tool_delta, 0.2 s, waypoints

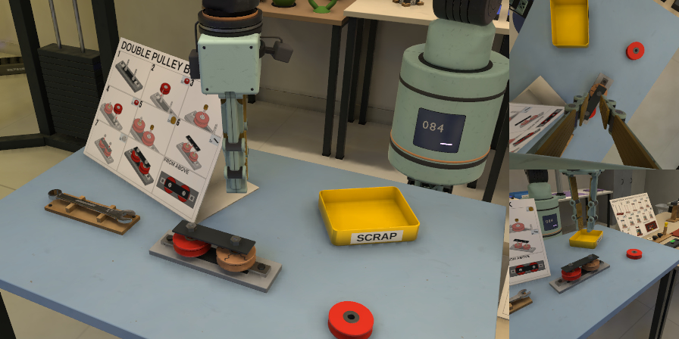R -28 444 727, 2 100 1, -4 1 -100, 30. Camera 635, 0 52 86, 100 0 0

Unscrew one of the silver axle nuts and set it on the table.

R460512508499498520500
